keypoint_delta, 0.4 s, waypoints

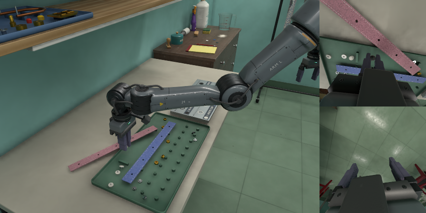R 839 582 1252, 0 100 0, 97 0 23, 94. L -132 581 680, -1 100 0, 45 0 89, 16. Base. Camera 627, 0 52 85, 100 1 0

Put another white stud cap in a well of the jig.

R501500501 L598497610499501493505501505 B500500500
